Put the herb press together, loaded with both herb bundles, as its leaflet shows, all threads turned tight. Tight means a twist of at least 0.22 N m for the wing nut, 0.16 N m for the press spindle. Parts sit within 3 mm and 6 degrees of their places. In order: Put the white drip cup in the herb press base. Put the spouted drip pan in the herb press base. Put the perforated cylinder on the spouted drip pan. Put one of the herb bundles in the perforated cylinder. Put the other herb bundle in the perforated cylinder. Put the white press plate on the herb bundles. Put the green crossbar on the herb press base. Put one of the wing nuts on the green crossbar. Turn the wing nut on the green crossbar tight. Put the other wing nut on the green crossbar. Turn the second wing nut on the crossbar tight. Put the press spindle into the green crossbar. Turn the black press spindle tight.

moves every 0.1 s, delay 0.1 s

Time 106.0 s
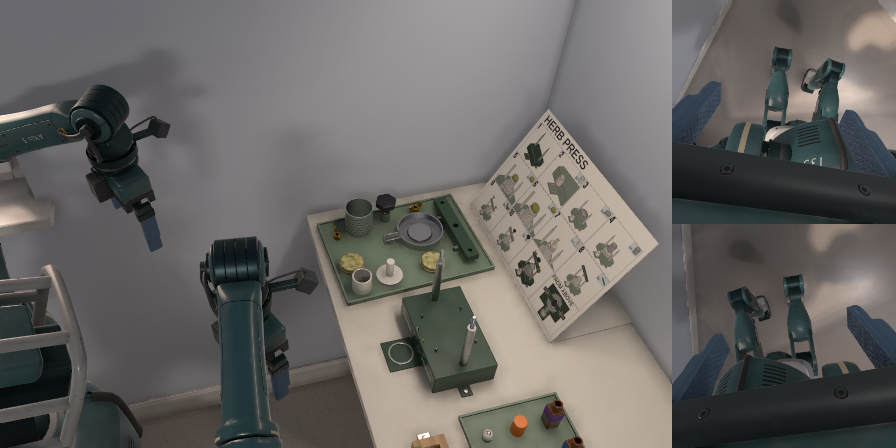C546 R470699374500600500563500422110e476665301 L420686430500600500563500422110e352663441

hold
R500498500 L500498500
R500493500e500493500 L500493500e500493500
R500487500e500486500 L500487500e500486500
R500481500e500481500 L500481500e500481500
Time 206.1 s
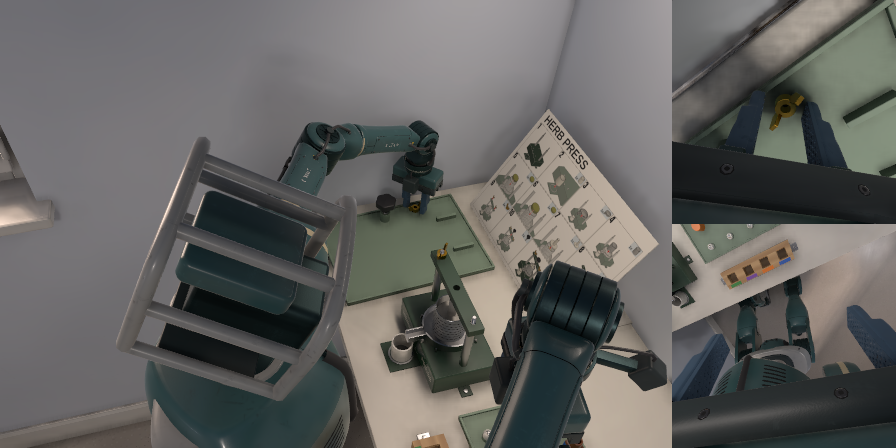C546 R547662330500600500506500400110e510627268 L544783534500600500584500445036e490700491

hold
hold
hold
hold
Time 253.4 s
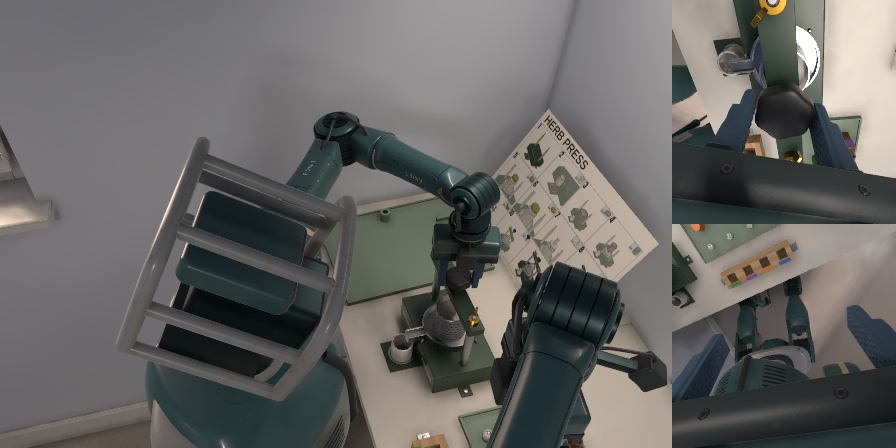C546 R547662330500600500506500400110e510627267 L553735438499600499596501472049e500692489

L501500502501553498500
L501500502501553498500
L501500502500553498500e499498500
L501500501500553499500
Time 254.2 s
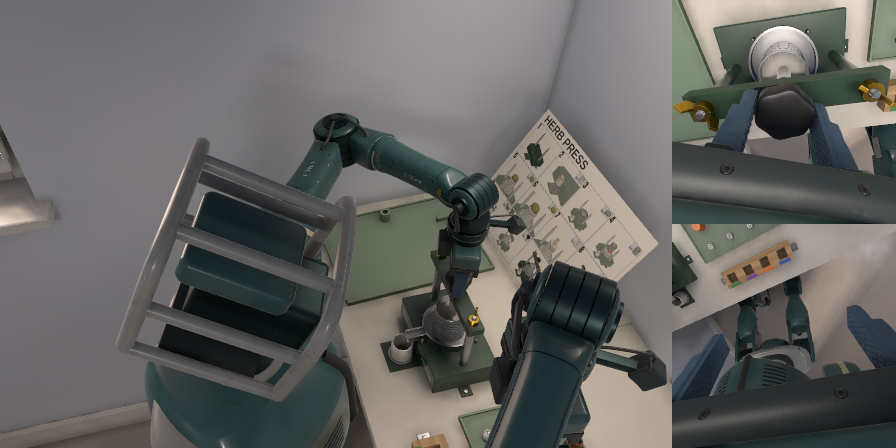C546 R547662330500600500506500400110e510628268 L553736438500600500473500404048e500692489

L501500501500519499509
L501500500500506500500
hold
hold
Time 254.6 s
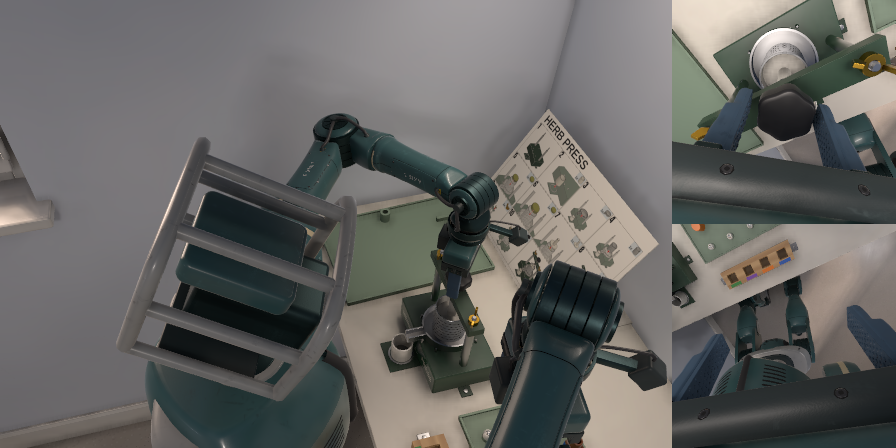C546 R547662330500600500506500400110e510628268 L554736438500600500456500410057e500692489

hold
L500501500500486500500e499496501
L500500500500471500500
L500499500500459500500
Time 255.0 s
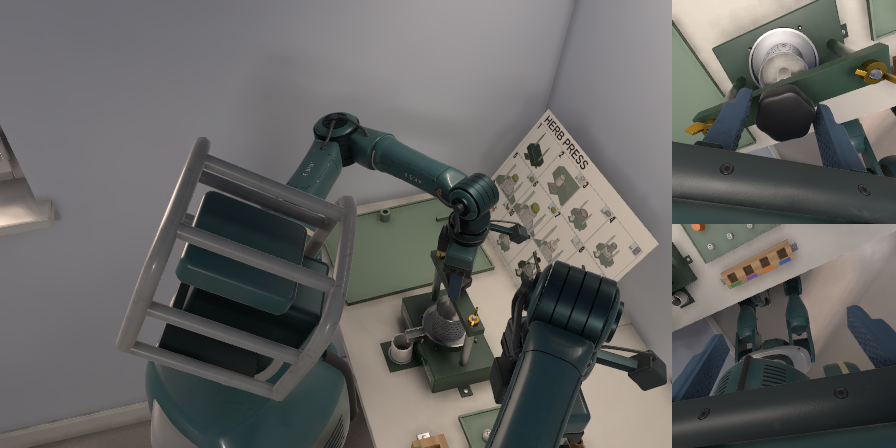C546 R547662330500600499506499400110e510628268 L554736438500600500477500403057e500691489

L500500500499451500500
L500501500499448500500
L500500500499448500500
L500500500500447500500
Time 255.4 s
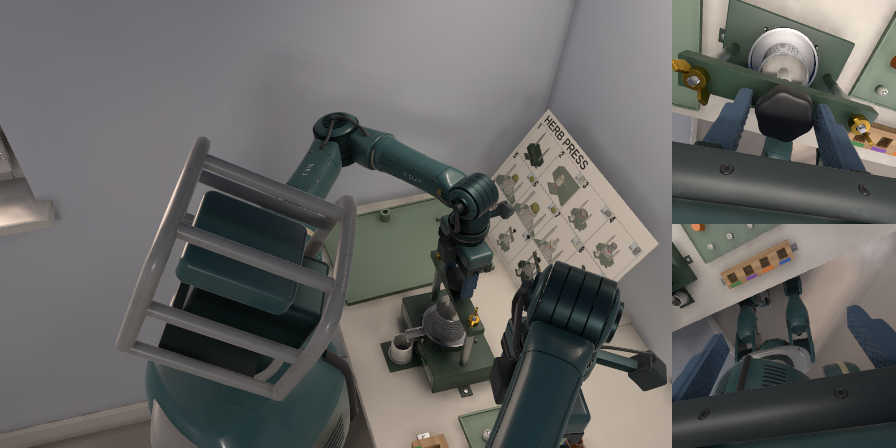C546 R547662330500600499506500400110e510628268 L554736438500600500542500409057e500692489

L500500500500447501500
L500500500499447501500e501496500
L500500500499447500500
L500499500500447500500
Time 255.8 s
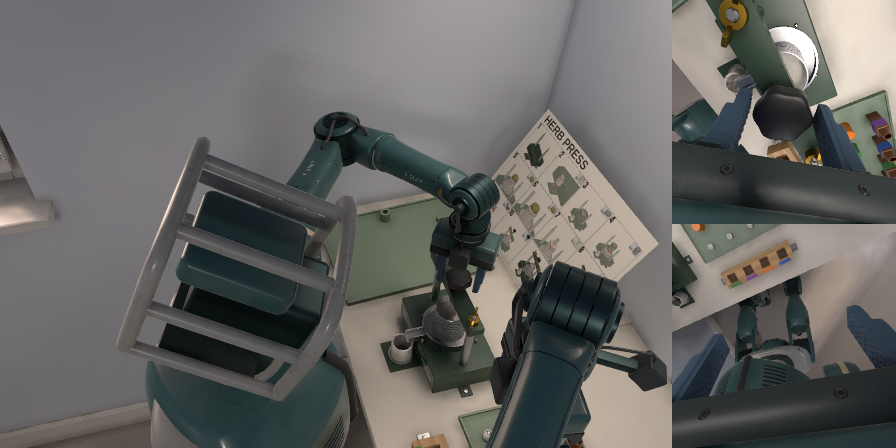C546 R547662330500600500506500400110e510628268 L554736438500600500595500467057e500692489

L500500500499447500500
L500500500499447500500
L500500500500448500500
L500500500500448500500
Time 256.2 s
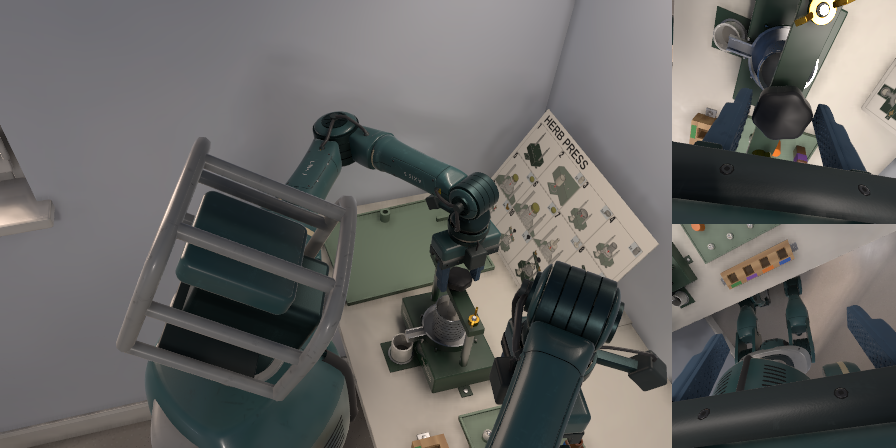C546 R547662330500600500506500400110e510628268 L554736438500600500584500554057e500692489

L500500500499447500500
L500500500499447500500e500497500
L500500500500447501500
L500500500500447501500
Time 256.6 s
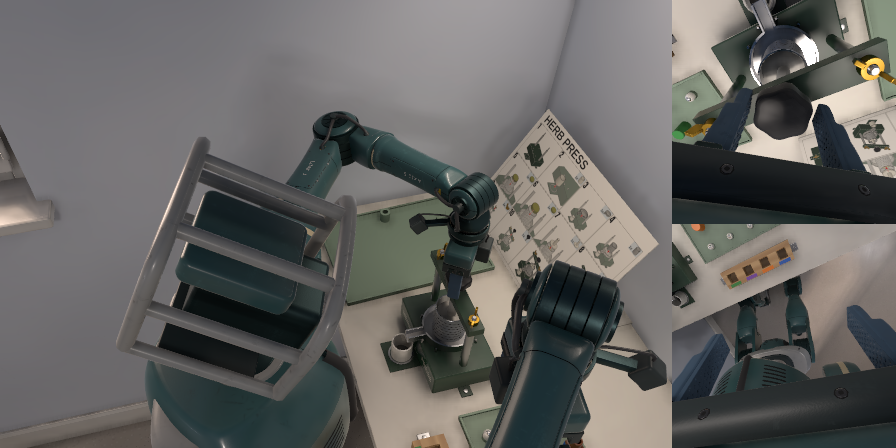C546 R547662330500600499506499400110e510628268 L554736438500600500529500596057e499691489

L500500500499447500500
L500500500499447500500
L500500500500447500500
L500500500500447500500e501497500
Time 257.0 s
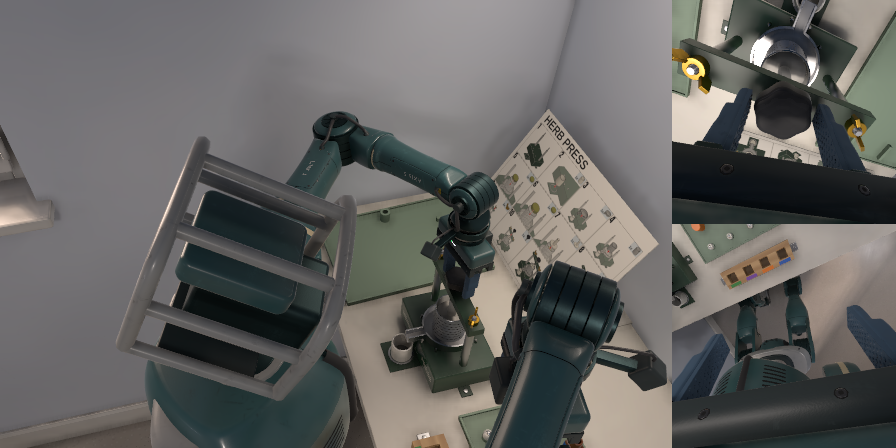C546 R547662330500600499506499400110e510627267 L554736438500600500451500587057e499691489

L500500500500447500500
L500500500499447500500
L500500500499449501500
L500500500499456501500
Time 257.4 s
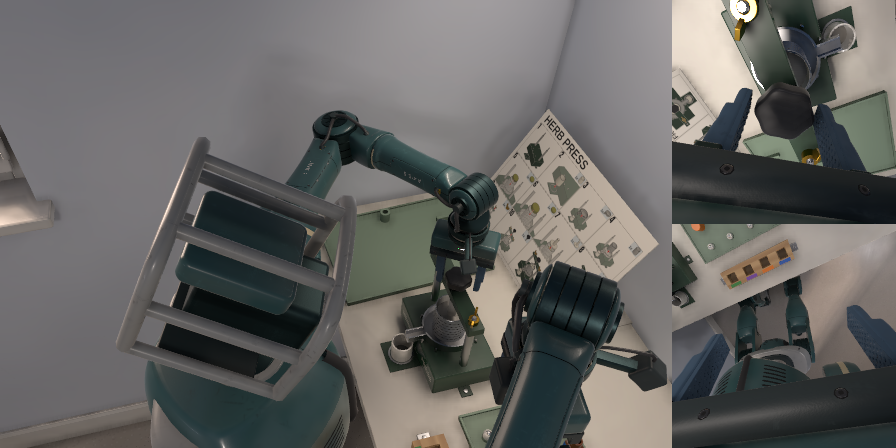C546 R547662330500600500506500400110e510628267 L554736438501600500403501525057e499691489

L500500500500466500500
L500500500500480500500
hold
hold
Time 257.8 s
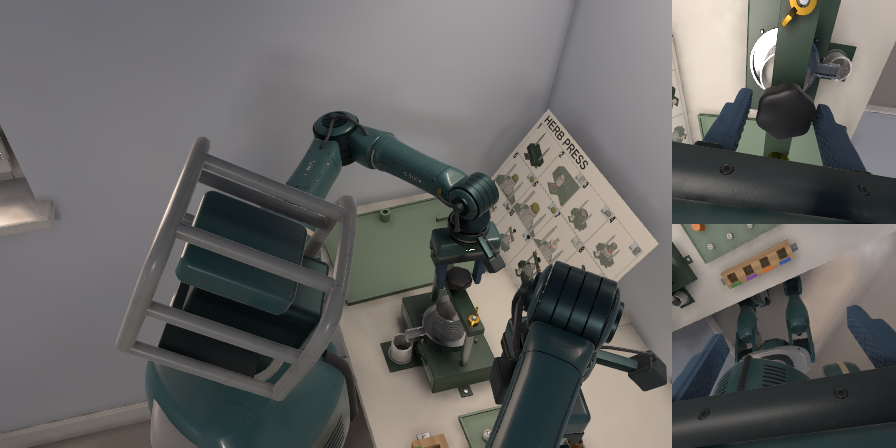C546 R547662330500600500506500400110e510628268 L554736438500600500401500483057e500691489

L500500500500501500479
hold
L500500500500500500500
hold
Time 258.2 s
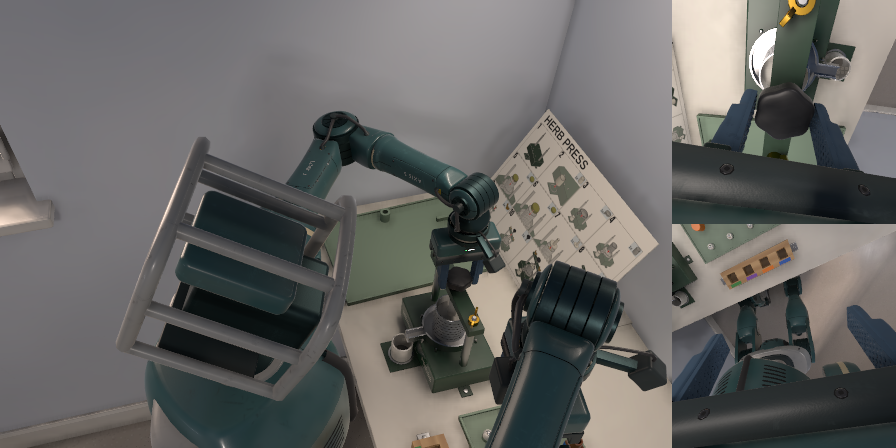C546 R547662330500600500506500400110e510628268 L553736438500600500401500484049e500691489

hold
hold
L501500500500518499500
L501500500500537499500
L501500500501547499500e501497500
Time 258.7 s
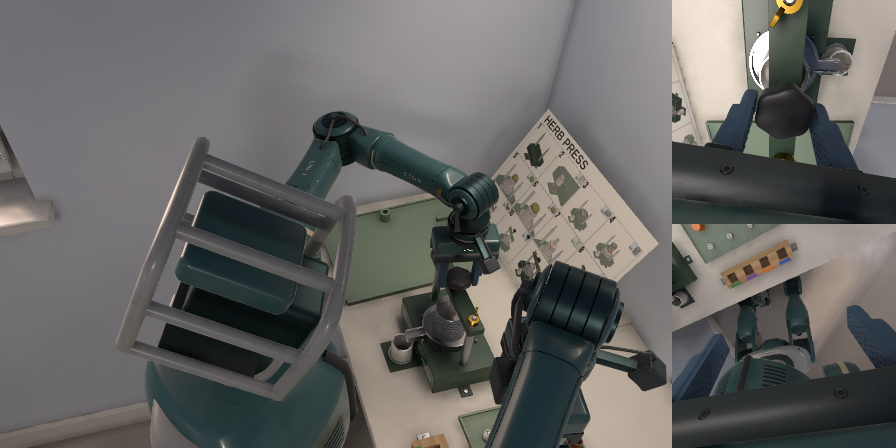C546 R547662330500600500506500400110e510628268 L554736438500600500401500511048e500692489

L501500500501552499500
L500500500500554499500
L500500500500554499500
L500500500500555499500
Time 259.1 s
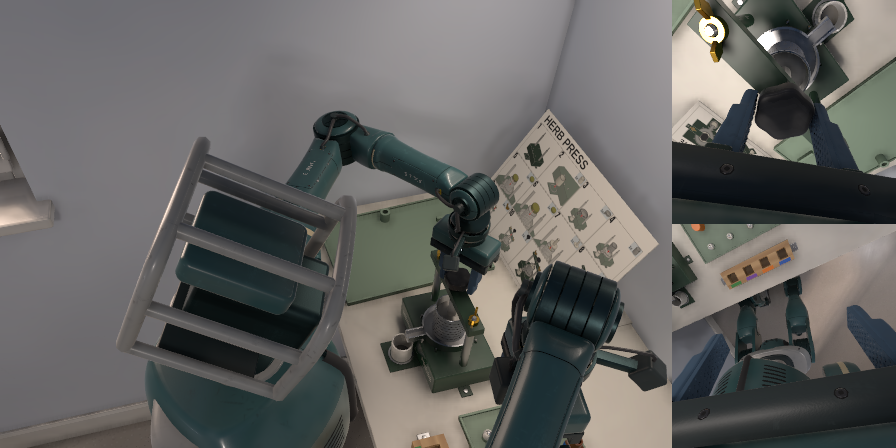C546 R547662330500600500506500400110e510628268 L554736438500600500431500572048e500691489

L500500500500555499500
L500500500500554500500
L500500501501554500500e500497501
L500500501501555499500
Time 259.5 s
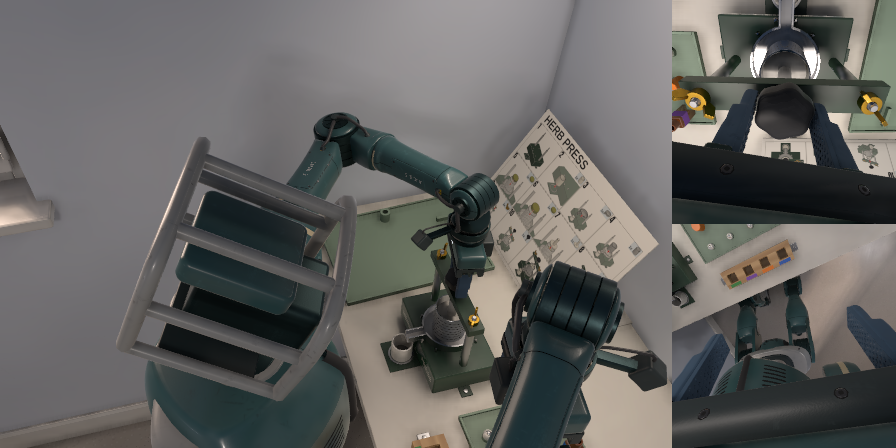C546 R547662330500600500506500400110e510628268 L554736438500600500517500599048e500691489

L500500501501555499500
L500500501501554500500
L500500501501554500500
L500500502501555499500
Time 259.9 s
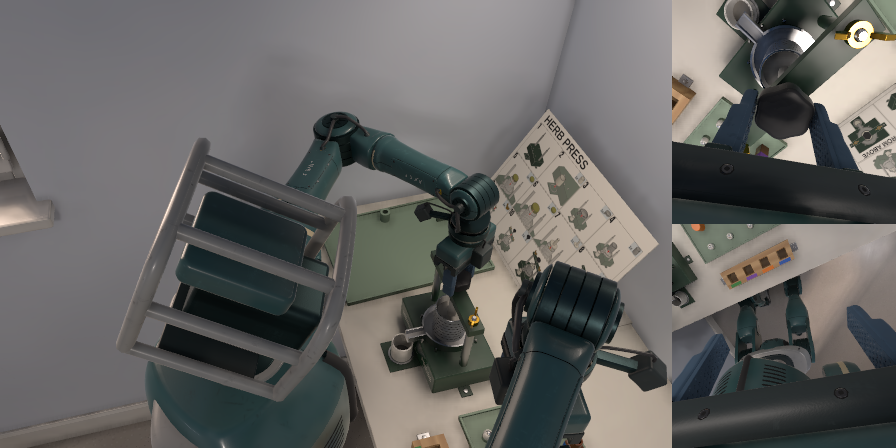C546 R547662330500600500506500400110e510628268 L554736438500600500578501563048e500692489

L500500502501555499500
L500500502501554499500e500497500
L501500502501554498500
L501500502501555498500
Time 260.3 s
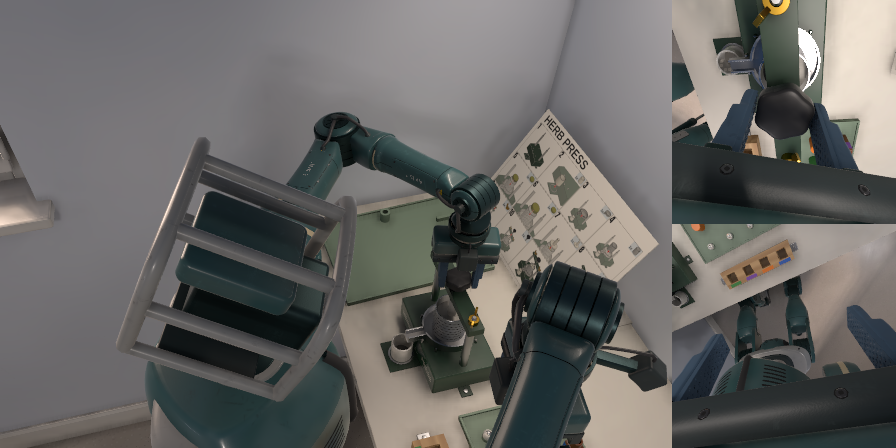C546 R547662330500600500506500400110e510628268 L553736438499600500599501485048e500692489

L501501502501555498500
L501501502500554499500
L501501502500553499500
L501501501500549499500
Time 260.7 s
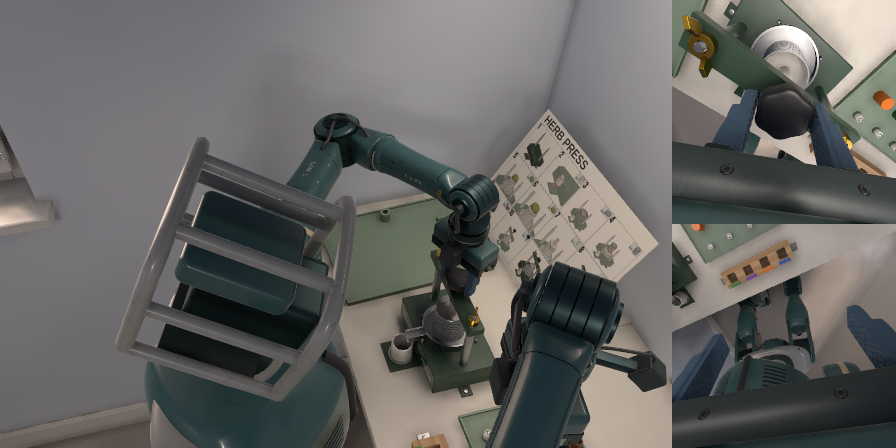C546 R547662330500600500506500400110e510628267 L553736438499600500555501417048e500692489

L501501501500544499500e497497502
L501500501500536499500
L501500501500528499500
L501500501500521499500
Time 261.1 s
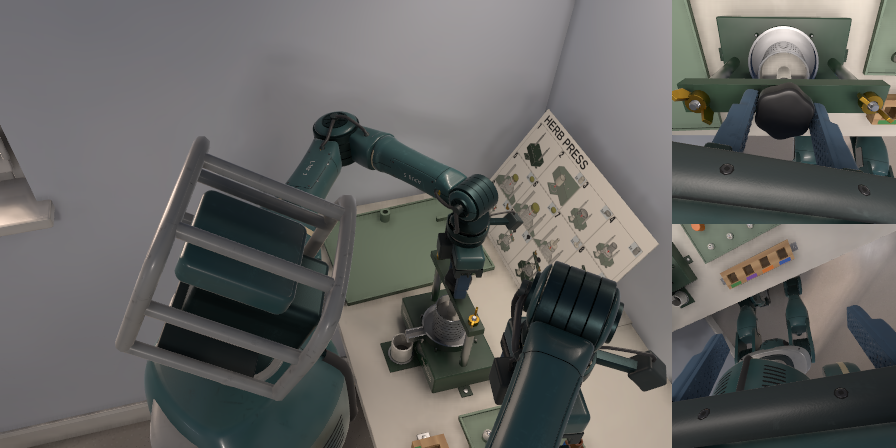C546 R547662330500600500506500400110e510627267 L553736438500600500493500400048e499692489

L502500501500516500500
L501500501500509500500
hold
hold
